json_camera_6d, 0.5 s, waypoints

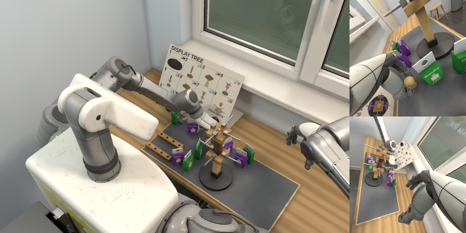R 383 113 1032, 5 69 72, -18 -70 69, 82, tips 11 2 134, 26 99 135, 7 100 135, -11 43 71. L 150 112 1483, 5 69 73, -90 -28 32, 29, tips 15 -27 134, 26 -71 136, 7 -72 136, -11 -43 71. Base. Camera 1192, -5 -69 -72
{"right": {"position": [0.383, 0.113, 1.032], "rotation": [-0.982, 0.163, -0.096, -0.184, -0.701, 0.690], "gripper": 0.082, "thumb": [0.011, 0.002, 0.134], "index": [0.026, 0.099, 0.135], "middle": [0.007, 0.100, 0.135], "ring": [-0.011, 0.043, 0.071]}, "left": {"position": [0.150, 0.112, 1.483], "rotation": [-0.427, 0.671, -0.606, -0.903, -0.282, 0.324], "gripper": 0.029, "thumb": [0.015, -0.027, 0.134], "index": [0.026, -0.071, 0.136], "middle": [0.007, -0.072, 0.136], "ring": [-0.011, -0.043, 0.071]}, "base": [0.000, 0.000, 0.000]}

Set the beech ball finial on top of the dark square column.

{"right": {"position": [0.383, 0.113, 1.032], "rotation": [-0.982, 0.163, -0.096, -0.184, -0.701, 0.689], "gripper": 0.082, "thumb": [0.011, 0.001, 0.134], "index": [0.026, 0.099, 0.135], "middle": [0.007, 0.100, 0.135], "ring": [-0.011, 0.044, 0.071]}, "left": {"position": [0.150, 0.102, 1.472], "rotation": [-0.439, 0.663, -0.607, -0.897, -0.290, 0.332], "gripper": 0.010, "thumb": [0.017, -0.056, 0.125], "index": [0.024, -0.060, 0.132], "middle": [0.006, -0.059, 0.130], "ring": [-0.011, -0.043, 0.066]}, "base": [0.000, 0.001, 0.000]}
